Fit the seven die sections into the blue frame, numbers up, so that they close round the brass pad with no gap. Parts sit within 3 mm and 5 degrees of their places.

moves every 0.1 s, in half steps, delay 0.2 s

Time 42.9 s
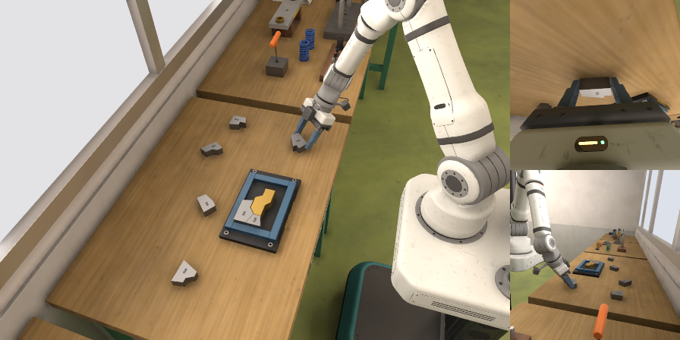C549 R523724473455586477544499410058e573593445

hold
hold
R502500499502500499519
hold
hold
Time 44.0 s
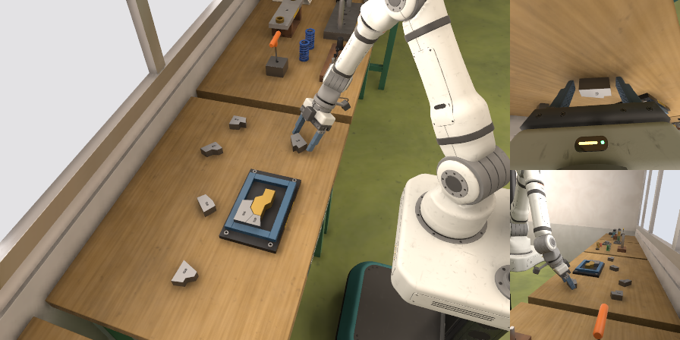C549 R523724473456587478544500410077e573593445

R513474506503504503500
R516466507503504503500
R513470506504502500500
R506478504
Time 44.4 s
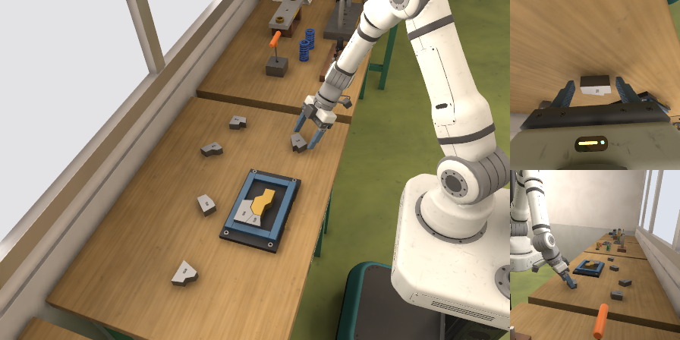C549 R525721474454587480543502410077e575591443

R500490500501498491500
R497496497501496485500
R492500497502494478500
R490500497504492473500
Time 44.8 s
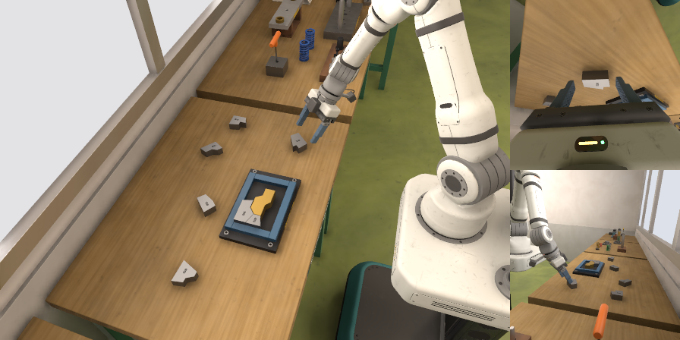C549 R526716475458589482543502410077e577587439

R490500497508492471500
R492500495511494472500
R492498495513494473500
R492500495515496473500
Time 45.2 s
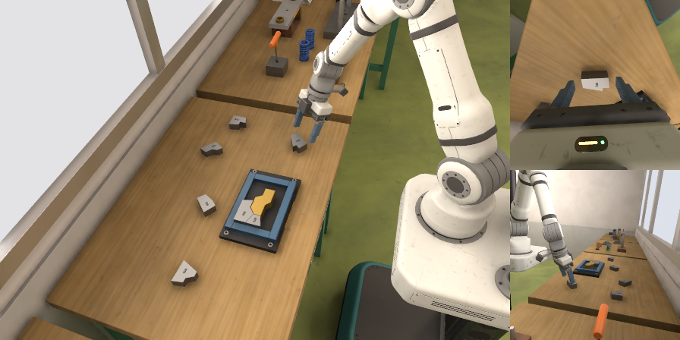C549 R525716474474595483547497412077e573587437

R490500497517496476500
R493500498516496481500
R497498499512498487500
R497500499508500493500
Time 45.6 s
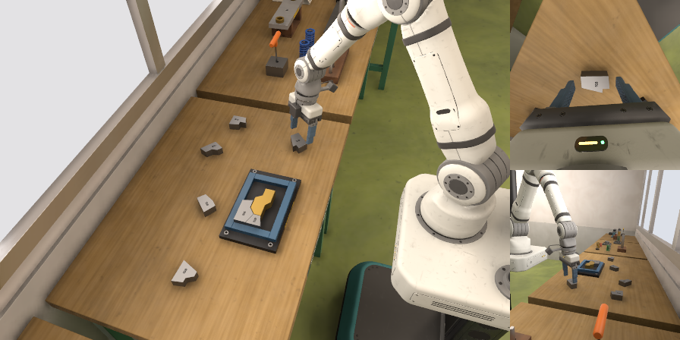C549 R523716473495600495550498413077e566587431

hold
hold
hold
hold
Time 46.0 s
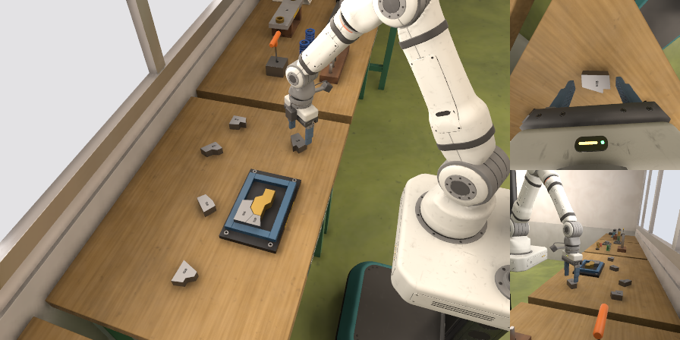C549 R522716473500600500550499414077e565587430

hold
R502502499
R502508499500502500500
R502520499
R503526501499502498500
R503522501499502498500
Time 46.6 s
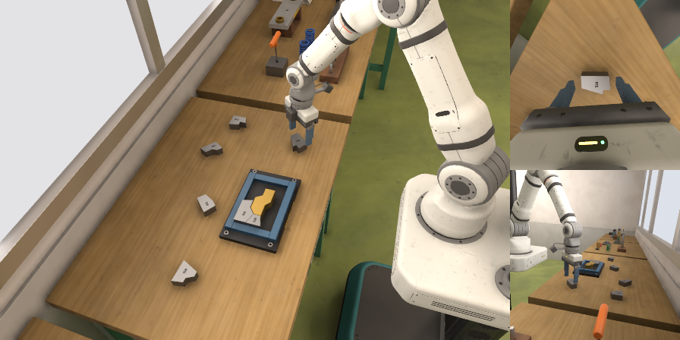C549 R523718473500600500550500413077e564588431

R502512499500502500500
R502506499
hold
R500500500
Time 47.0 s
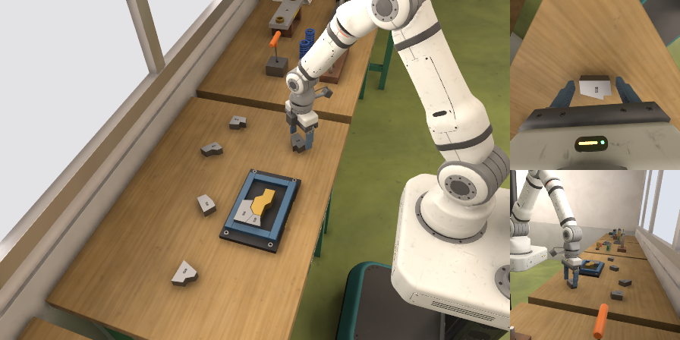C549 R523722473501600499549499413077e563590432

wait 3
R500500500500500500460
R500500500500500500460
R500500500500500500460
R500498500500500500460
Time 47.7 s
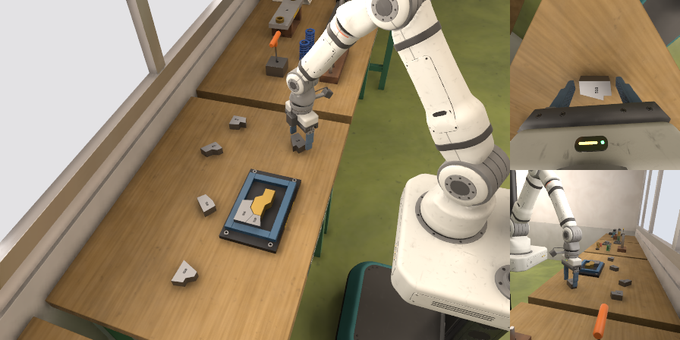C549 R523722473501600499549499413074e563590433

R500498500500500500460
R500498500500500500490
R500496500500500500490
R500492500500500500490
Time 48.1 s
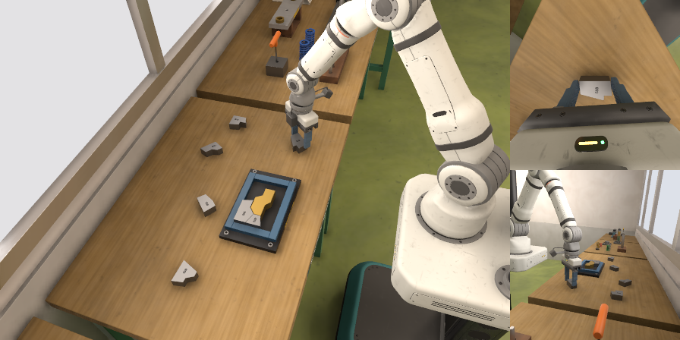C549 R523722473501600499549499413059e563590432

R496480495500498500500
R491462488500494500500
R480450471500484500500
R466444451500474500500
R453454430500466500500
